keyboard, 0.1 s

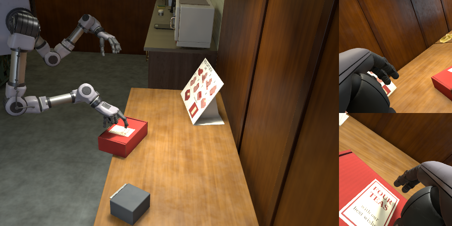R -230 864 1402, 20 98 -4, 95 -20 -22, 96, tips 15 -12 123, 26 106 124, 5 106 125, -11 40 66, -27 38 59. L -327 645 1863, 20 88 -43, -80 40 44, 78, tips 15 0 125, 25 -93 125, 5 -93 125, -15 -93 122, -38 -93 107. Base. Camera 1763, 2 49 87, 100 -5 0

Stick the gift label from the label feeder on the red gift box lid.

R> a3 f2 k1 l3 L> x1
